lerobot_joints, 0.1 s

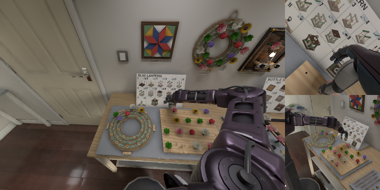R joints 80 75 -114 94 39 -38 75, 475 -432 140, -2 -3 -100, 93 -38 0, 61, tips 13 3 105, 20 76 105, 5 76 105, -8 34 56, -17 33 50. Torso joints 785. Base. Head -26 44. Camera 124 -40 710, 65 -31 -70, -44 -90 0
{"j1.pos": 79.6, "j2.pos": 75.0, "j3.pos": -113.6, "j4.pos": 94.4, "j5.pos": 39.3, "j6.pos": -38.4, "j7.pos": 74.6, "grip.pos": 75, "thumb_x.pos": 12.7, "thumb_y.pos": 2.6, "thumb_z.pos": 104.6, "index_x.pos": 20.2, "index_y.pos": 75.9, "index_z.pos": 105.5, "middle_x.pos": 5.4, "middle_y.pos": 76.1, "middle_z.pos": 105.5, "ring_x.pos": -8.1, "ring_y.pos": 33.9, "ring_z.pos": 55.6, "little_x.pos": -17.4, "little_y.pos": 33.0, "little_z.pos": 50.1, "t1.pos": 784.6, "forward.pos": 0.0, "left.pos": 0.0, "turn_left.pos": 0.0, "pan.pos": -25.9, "tilt.pos": 44.0}

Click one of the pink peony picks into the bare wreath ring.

{"j1.pos": 81.2, "j2.pos": 79.1, "j3.pos": -117.6, "j4.pos": 89.1, "j5.pos": 45.7, "j6.pos": -28.0, "j7.pos": 65.3, "grip.pos": 75, "thumb_x.pos": 12.7, "thumb_y.pos": 2.1, "thumb_z.pos": 104.7, "index_x.pos": 20.2, "index_y.pos": 75.9, "index_z.pos": 105.4, "middle_x.pos": 5.4, "middle_y.pos": 76.3, "middle_z.pos": 105.5, "ring_x.pos": -8.1, "ring_y.pos": 33.9, "ring_z.pos": 55.6, "little_x.pos": -17.2, "little_y.pos": 33.0, "little_z.pos": 50.3, "t1.pos": 785.5, "forward.pos": 0.0, "left.pos": 0.0, "turn_left.pos": 0.0, "pan.pos": -25.8, "tilt.pos": 44.0}
